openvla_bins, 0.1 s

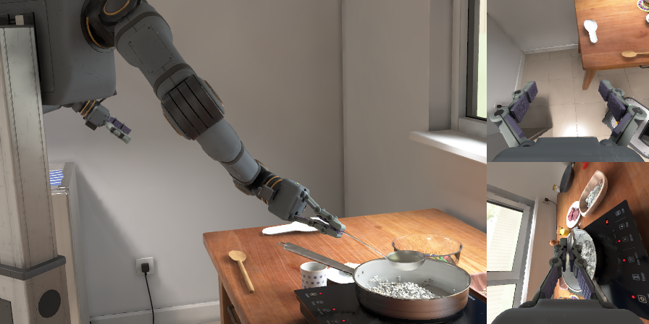R 181 132 1298, 72 43 -55, -45 89 11, 2. L -359 -80 2071, 77 56 30, 17 27 -95, 106. Camera 632, -5 -98 -20

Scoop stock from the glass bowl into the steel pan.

130 126 128 122 125 133 1 128 128 128 128 128 128 255
